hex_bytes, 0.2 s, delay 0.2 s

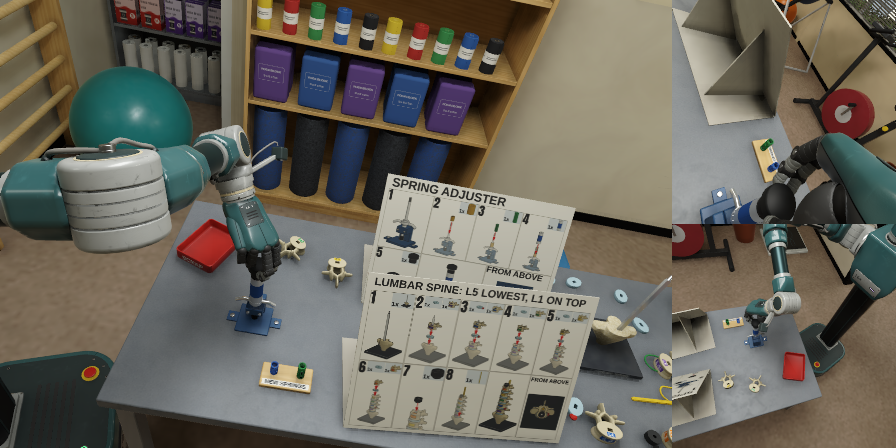R -38 664 588, 0 100 1, 61 1 -79, 28, tips 16 26 124, 23 68 125, 5 68 125, -10 43 56, -22 42 51. Base. Camera 846, 11 67 73, 99 -16 0

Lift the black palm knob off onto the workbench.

7FD7F77F980680E2D7DCD800800800800800800800800800800800800800800800800800800
